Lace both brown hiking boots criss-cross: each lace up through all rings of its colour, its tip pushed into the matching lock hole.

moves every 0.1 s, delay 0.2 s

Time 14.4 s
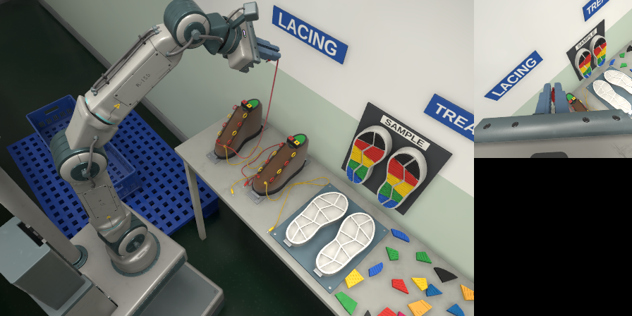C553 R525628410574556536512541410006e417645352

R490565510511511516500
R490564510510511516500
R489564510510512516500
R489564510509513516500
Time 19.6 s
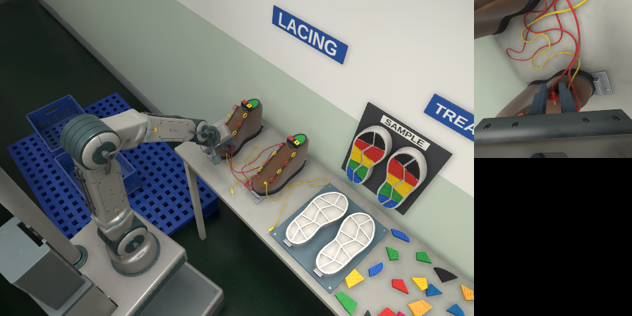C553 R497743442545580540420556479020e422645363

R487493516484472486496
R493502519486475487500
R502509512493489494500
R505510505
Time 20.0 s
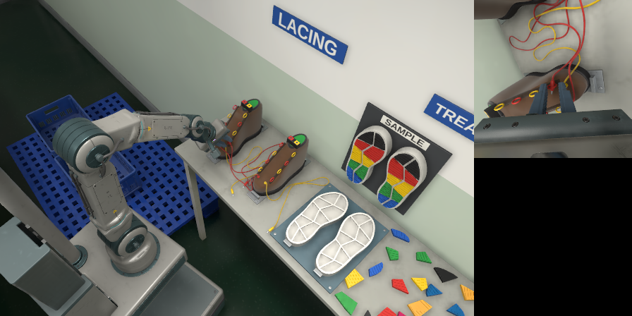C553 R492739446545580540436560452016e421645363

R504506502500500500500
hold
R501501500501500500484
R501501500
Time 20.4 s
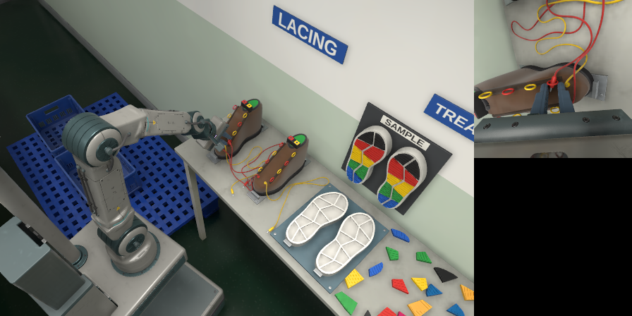C553 R493743449545580540440560447016e424645366

hold
hold
hold
hold
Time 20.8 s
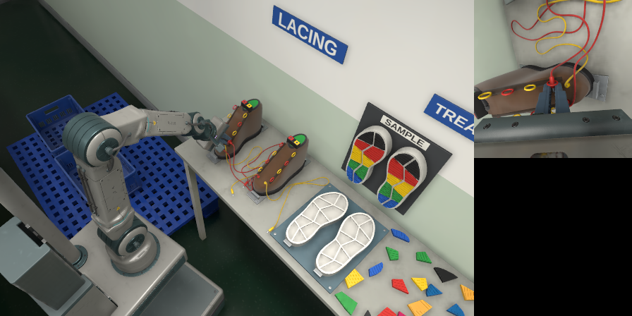C553 R494743449545580540440561448007e424645366

R494499505
R488496509498499500500
R485489503492492499500
R485484492485483498500
R480488483480476497500
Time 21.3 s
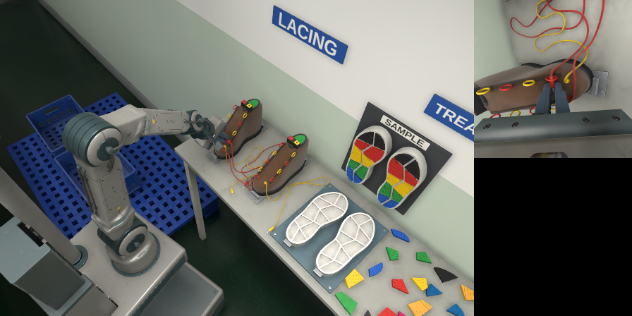C553 R490742451545581539441559445007e422645365

R476496478476472497500
R474507476475468499500
R474515475476465502500
R475520475479463504500
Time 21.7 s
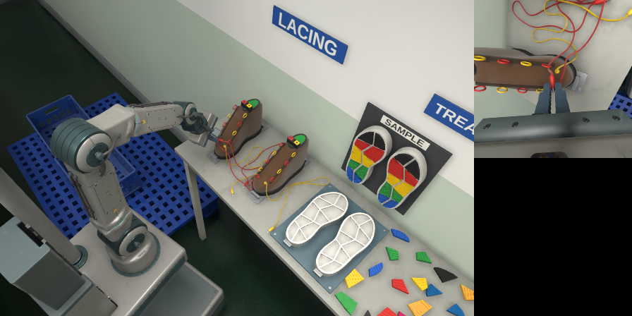C553 R481738444535589528469539413007e418645360

R475521476481461505500
R477524478482460507500
R480527481483460508500
R485529486487464509500
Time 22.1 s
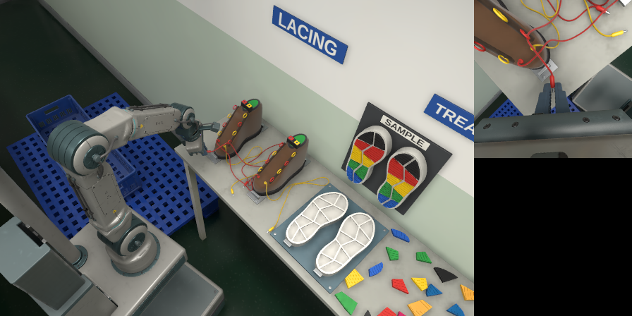C553 R470746433518597514521510403007e419645361

R491528492490470508500
R502522501494481506500
R511515510
R510508509
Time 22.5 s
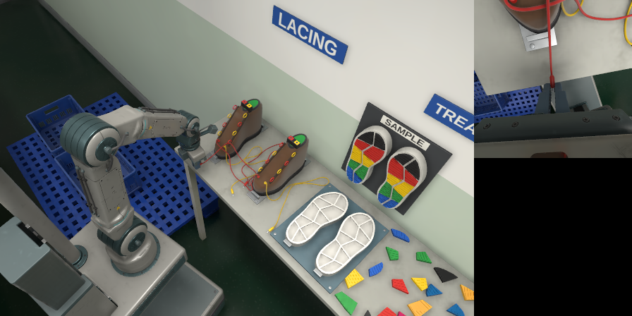C553 R465758428502600501564500423007e426646370

R504503504500500500510
R500500500500500500508
hold
hold
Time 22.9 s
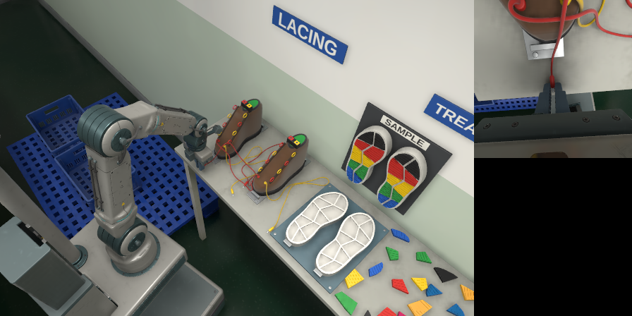C553 R468762431500600500566500425016e429647374

R501500501
R509499508
R518499516
R515502513
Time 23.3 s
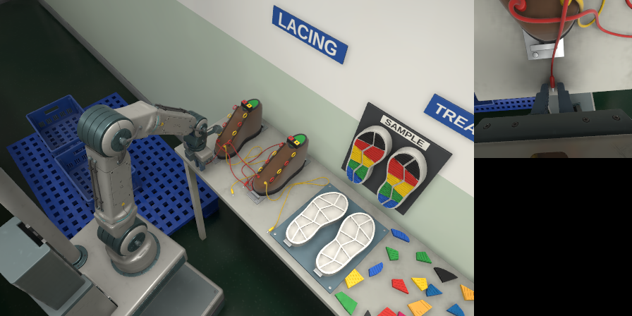C553 R469761432500600500566500425015e429647375

R506505505
hold
hold
hold
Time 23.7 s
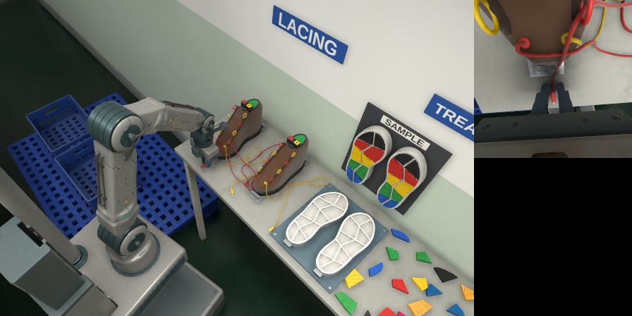C553 R473763436500600500566500425015e432649379

hold
hold
R500500501
R499501501
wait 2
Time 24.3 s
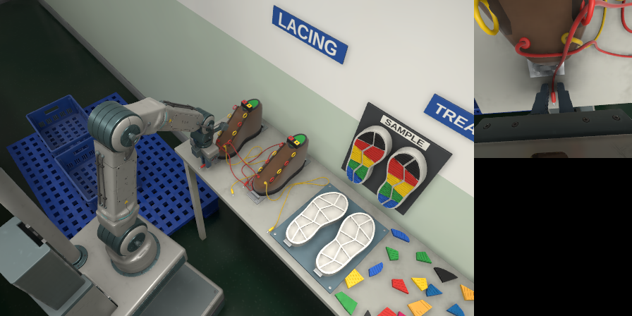C553 R473763436500600500566500425015e432649379

hold
R500500500500500500485
hold
hold
hold
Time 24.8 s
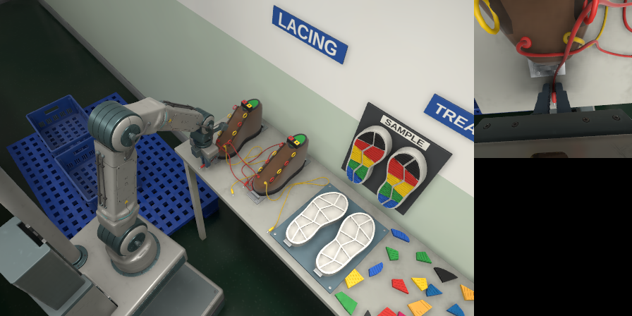C553 R473763436500600500566500425007e432649379

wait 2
R494490507503496496500
R486479516506492493500
R477466526508487488500
R474459533509484485500
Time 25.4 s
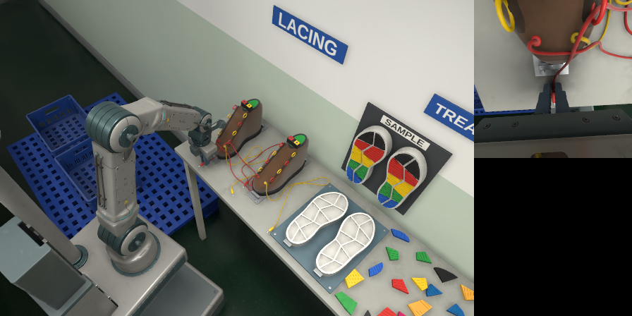C553 R470758439505600505570500429007e429647375

R473454537510482484500
R476453538510482484500
R488453541509482483500
R502453543508483482500
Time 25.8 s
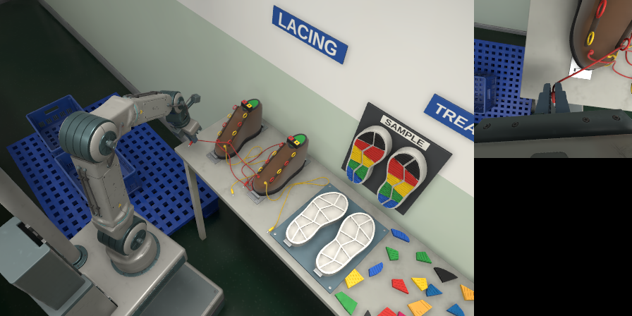C553 R460740455524595521585490448007e420645366

R519457542507484482500
R531463539507484481500
R534473533506487483500
R530484525503489485500
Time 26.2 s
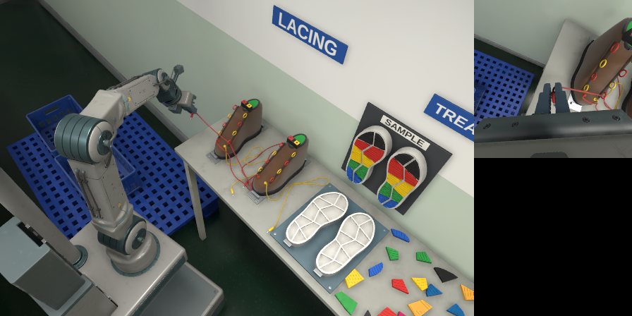C553 R466721472541583539590470468007e420645368

R520498514495483485500
R511510505487476483500
R504516499483473482500
R500518497482472482500
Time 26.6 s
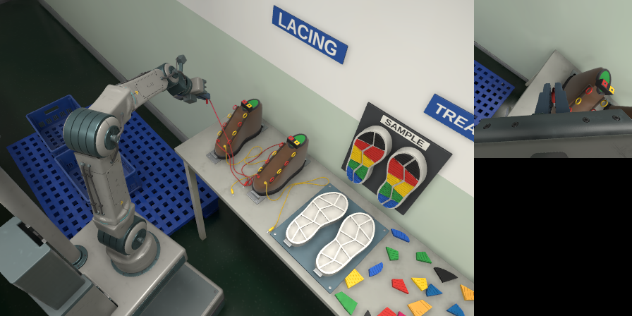C553 R475719479548575545586449494007e422646372

R500518496482472482500
R501517495482472482500
R503517494482473482500
R504516492483474483500
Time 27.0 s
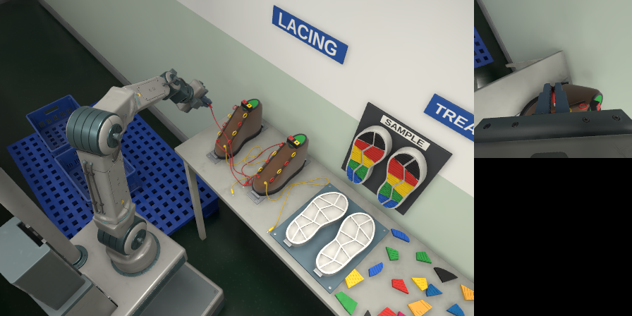C553 R475727478549575545562434542007e423646373

R508518488487482488500
R512520484493491494500
R516519482497497498500
R516515482499500499500
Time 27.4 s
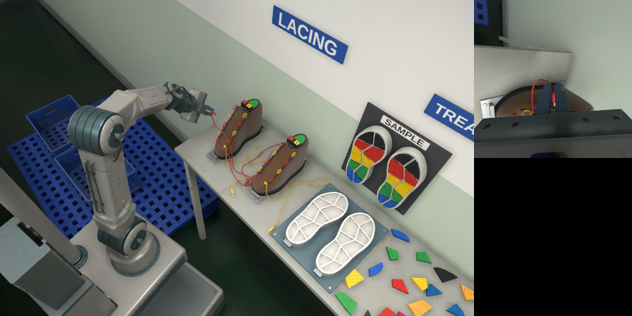C553 R479735473549575545535436569007e424647374

R510508488
hold
hold
hold
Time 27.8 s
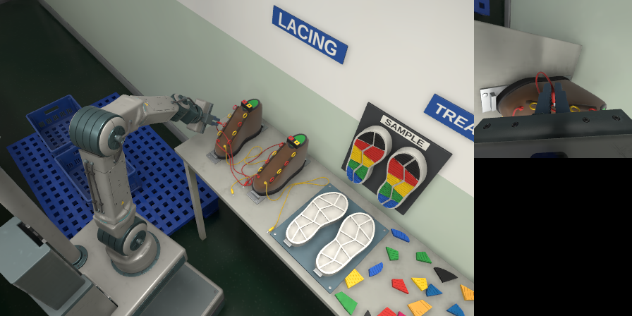C553 R483739468550575544534436569007e425646373

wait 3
R500500501
hold
R502499499
R504499497
R505499496
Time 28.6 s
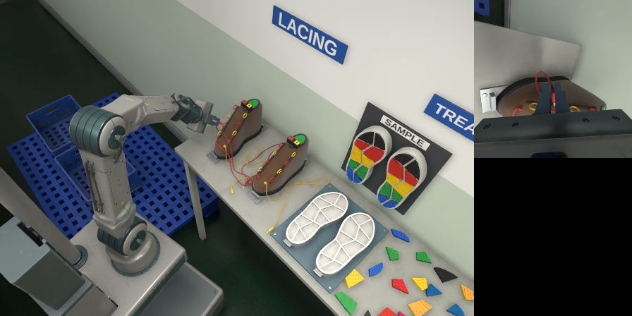C553 R483739468550575544534436569007e425646373

R505499497
R505498497
R505498497
R505499497
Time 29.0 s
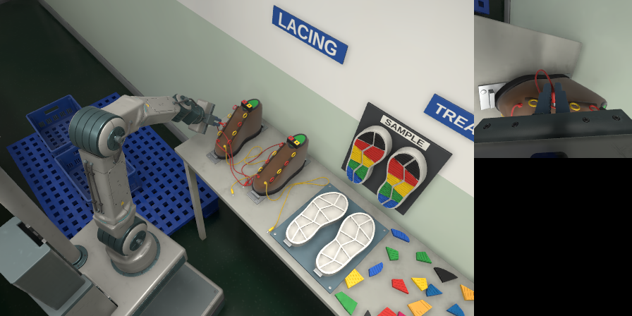C553 R485738466550575544534436569007e425646372

R505500496
R504501496
R503500497
hold
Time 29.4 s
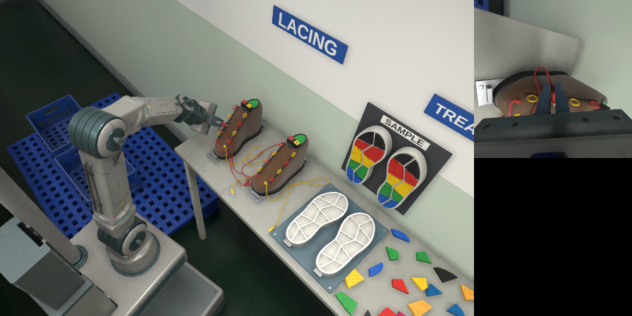C553 R487738465550575544534436569007e425646371

hold
hold
R500500500499499500518
hold
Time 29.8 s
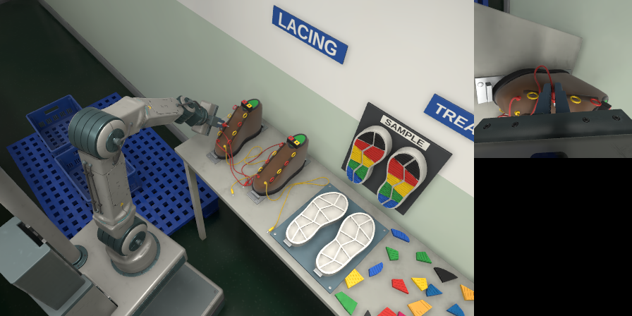C553 R488738464550575544534436569007e425646371

R500500500500500500500
hold
R501499499503505503500
R506496495511516510500
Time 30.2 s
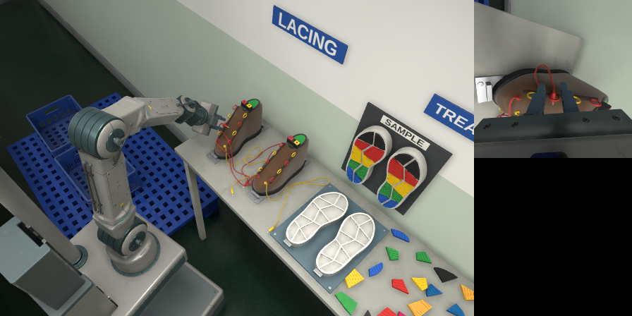C553 R488738464550575544534437569025e425646371

R511495491514521513500
R512498489509514508500
R510502491
R505502495
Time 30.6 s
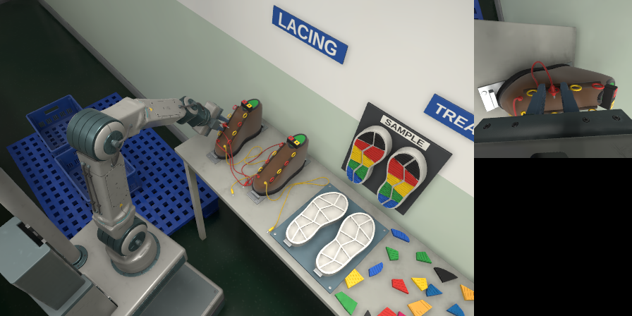C553 R491737461550575544556434550025e424646370

R502501498500500500475
R500500500
hold
hold
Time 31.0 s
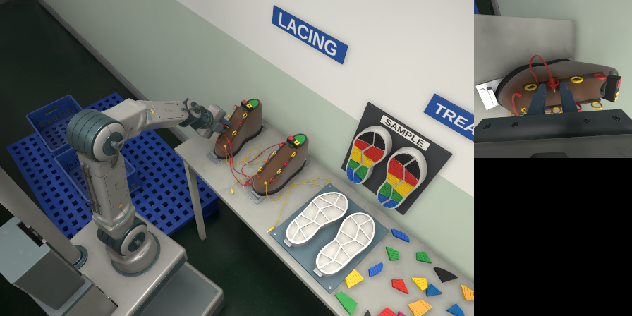C553 R493737460550575544556434549007e425646369

hold
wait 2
R505498493
R508496486500501501500
R501489482502508508500
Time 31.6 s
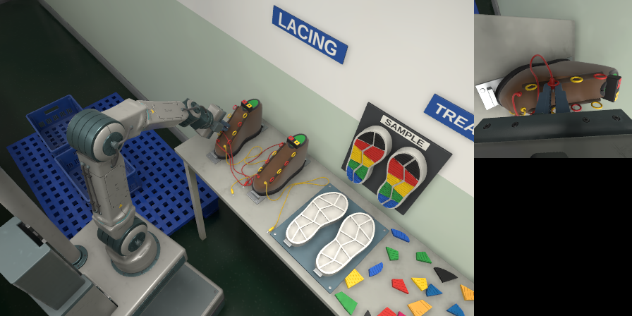C553 R493737459550575544556434549007e424646369

R488486482503517516500
R476492478504525522500
R470504474504530525500
R469515472503534526500
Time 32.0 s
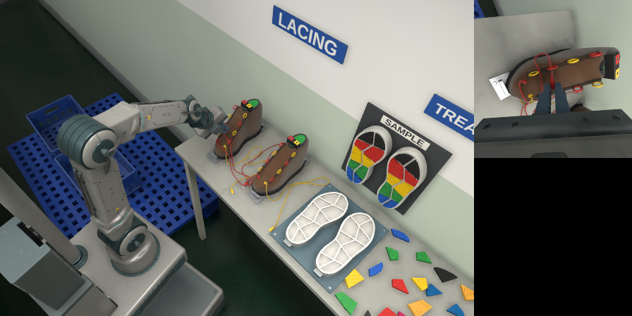C553 R489733451543582537578445531007e420645362

R469522472501536526500
R470526472498537525500
R471527472496537523500
R473529473494538521500
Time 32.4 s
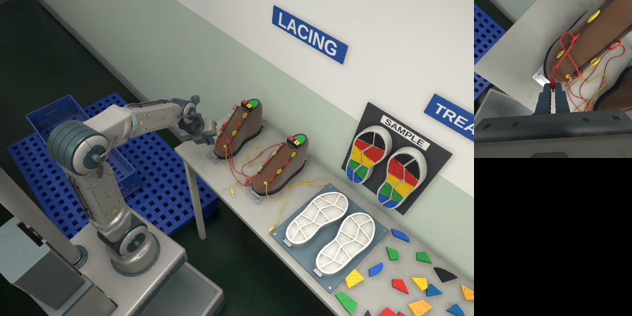C553 R476741439525594521596478483007e418645360

R475532476493538519500
R482533483493534515500
R490530491493528511500
R502524502496516506500
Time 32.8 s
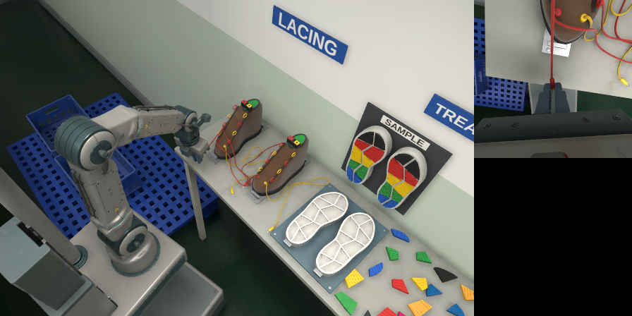C553 R465754430505600504576499435007e422645365

R510517510
R510508508500501500500
R504502503500500500510
R501499500500500500508
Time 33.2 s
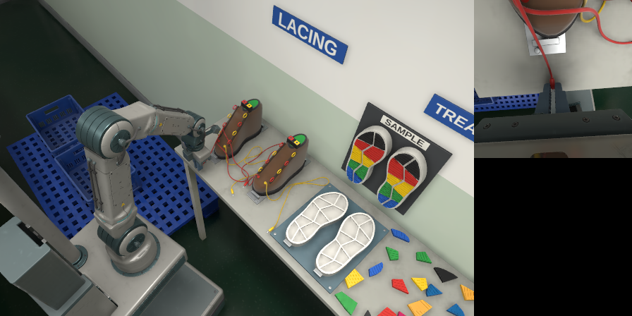C553 R467762432500600500566500425007e429647374

hold
R500500500
R501500501
R510499509
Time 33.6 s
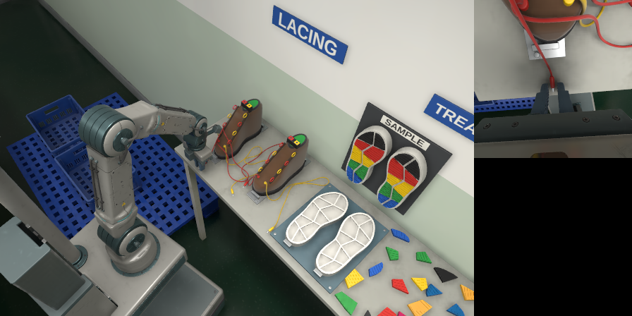C553 R468762432500600500566500425015e429647374

R518499516
R514502513
R505504505
R500503500
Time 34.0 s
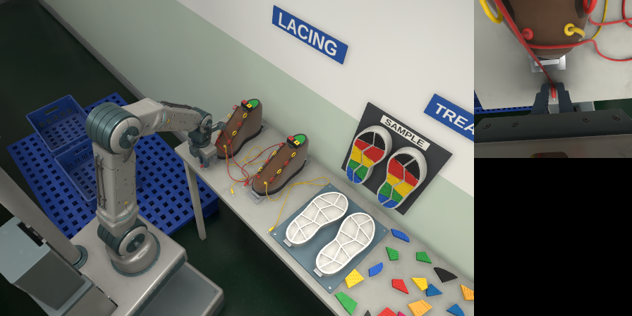C553 R473762436500600500566500425015e433649378

hold
hold
hold
hold
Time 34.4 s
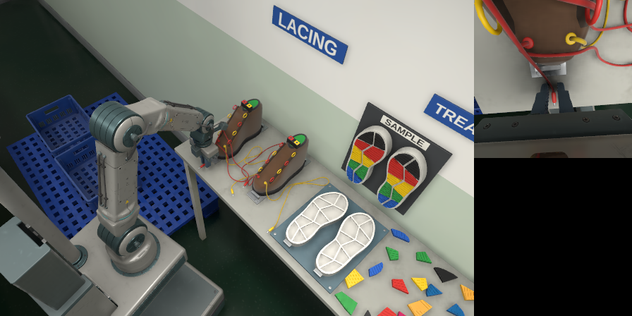C553 R473763436500600500566500425015e433649378

hold
R500500500500500500485
hold
hold
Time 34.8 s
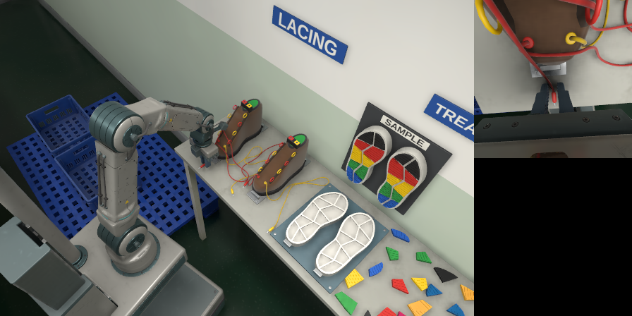C553 R473763436500600500566500425007e433649378

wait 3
R500487500502501498500
R500471499504502495500
R502453498507503492500
R505443499509503490500
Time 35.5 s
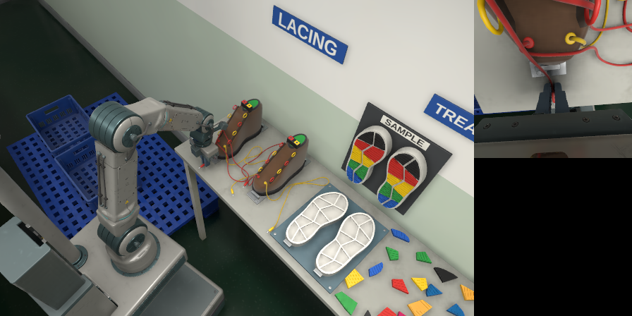C553 R473759436502600502565500424006e430647374

R510438498510504490500
R514439497510506490500
R520440496510506490500
R525441495509506490500
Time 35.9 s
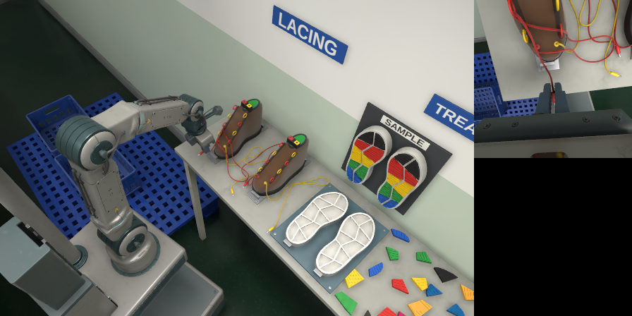C553 R476735436517598514561501421006e417645358

R529443495509506491500
R532446495510506491500
R533446494510506490500
R534446494510506490500
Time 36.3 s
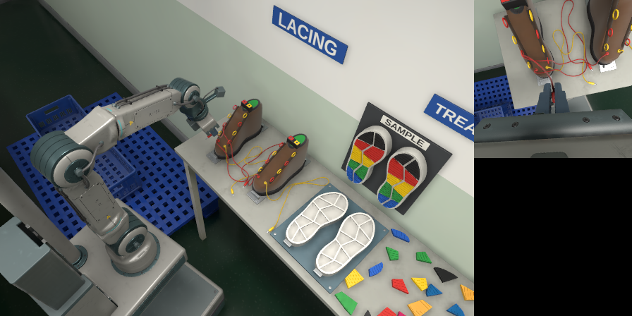C553 R487710433532591525554504416006e411645350

R534446494510506490500
R534446494511505491500
R533445494511505491500
R533446494511505491500
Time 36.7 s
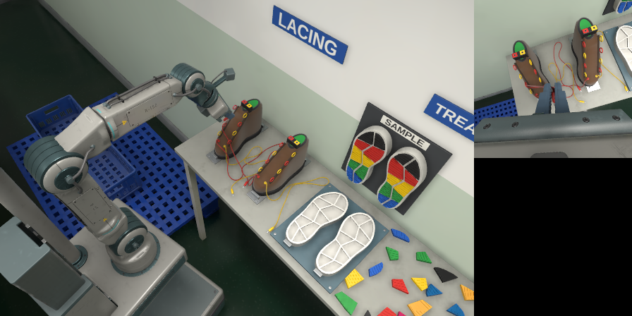C553 R501686430547581534548510413006e410645348

R534447494511505491500
R534446494511504491500
R534445494511504491500
R534446494511504491500
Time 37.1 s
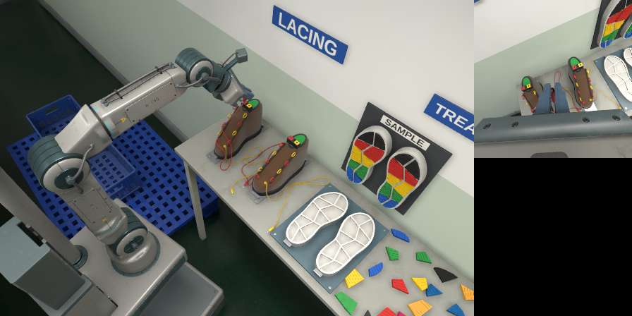C553 R516663427559568542543518411006e412645351

R534446494511504491500
R533448495511504491500
R527456496510503492500
R521468497508502495500
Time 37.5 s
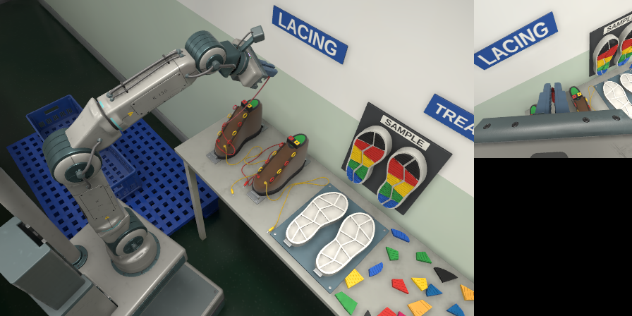C553 R530640425570553548541526412006e419645356

R512490499507502500500
R504514502507504505500
R497536505509507511500
R494551507512510516500
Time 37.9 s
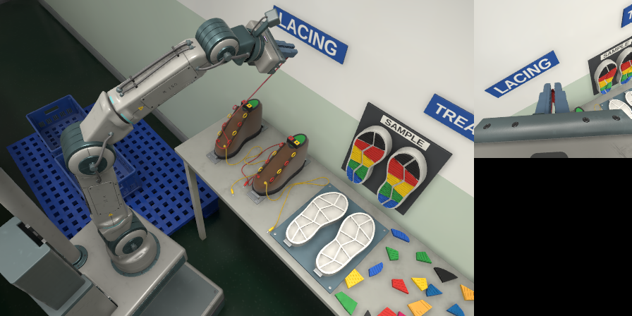C553 R538631424574544551538535414006e422645358

R493561508514512520500
R491563508515513521500
R490563509514514520500
R489563509513514520500
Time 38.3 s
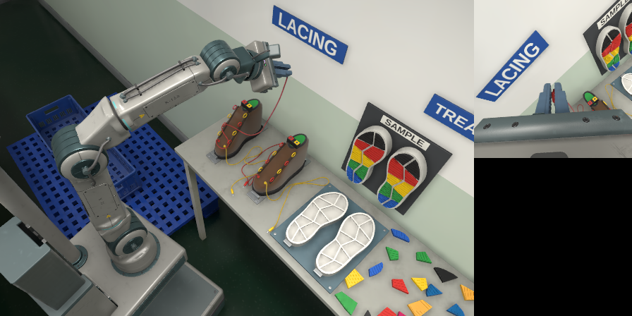C553 R535653427570552549515557419006e418645355

R486562510513515520500
R484561510514516520500
R484561511513516520500
R484561510512516520500
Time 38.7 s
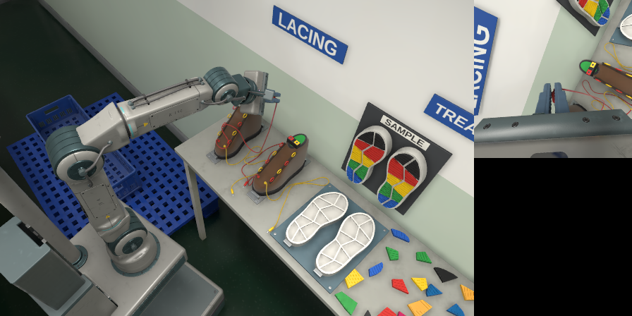C553 R530680431564561546479572434006e417645355

R484561511512517520500
R483561511511517519500
R482560512510516518500
R481555514509514516500
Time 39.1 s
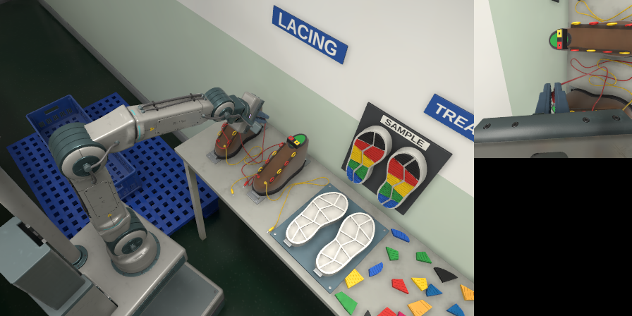C553 R523706435557570544445571457006e420645359

R480544517506508510500
R480532520503502504500
R481521519
R483515518
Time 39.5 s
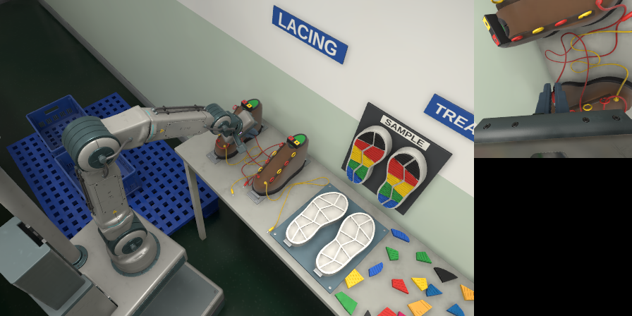C553 R515727442550575543427563475006e425645364

R490508511
hold
hold
hold
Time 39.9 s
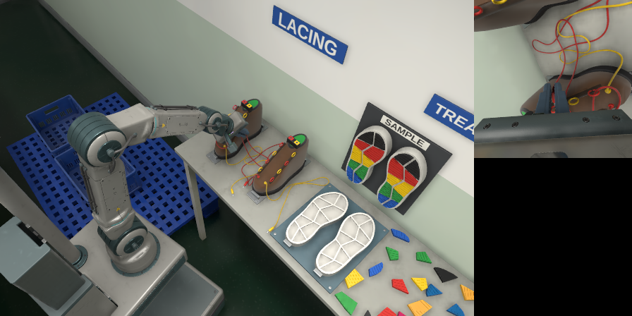C553 R509733448550575544427563475006e426646366

hold
hold
hold
R500499501
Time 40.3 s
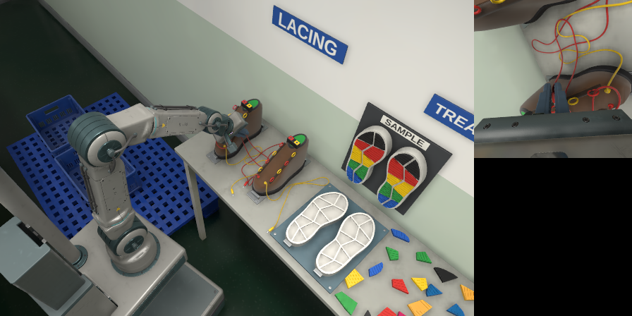C553 R510733448550575544427563475006e426646366

hold
R499499503
R498499504
R497499505
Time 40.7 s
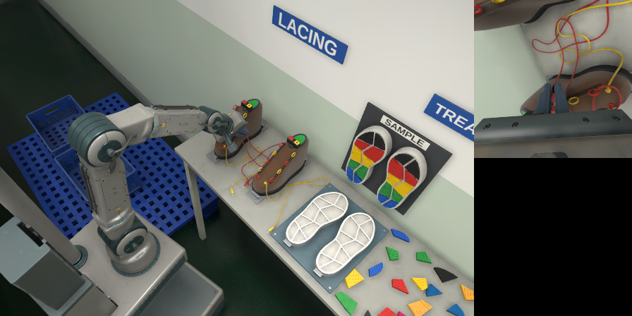C553 R509733448550575544427563475006e426646366

R497499505
R497498505
R497498505
R497499505
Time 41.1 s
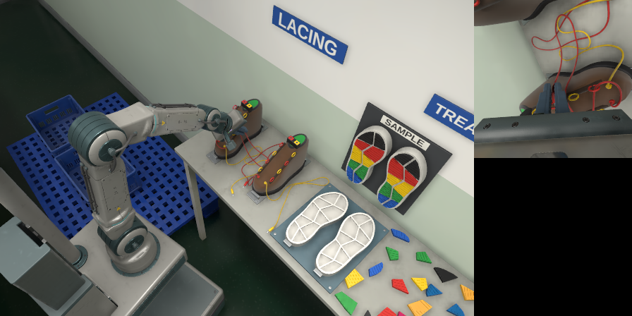C553 R508732450550575544427563475006e426646367

R497500505
R497500505
R497500504
hold
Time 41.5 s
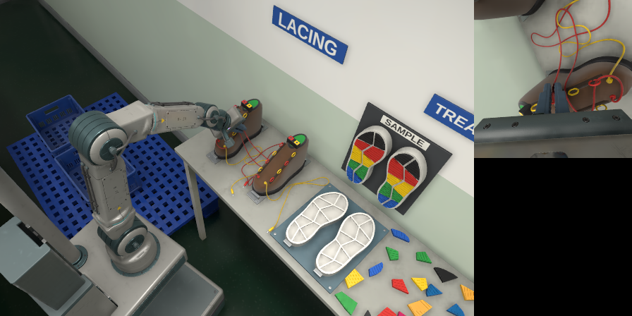C553 R507732453550575544427563475006e426646368

hold
R500500500501500500519
hold
hold
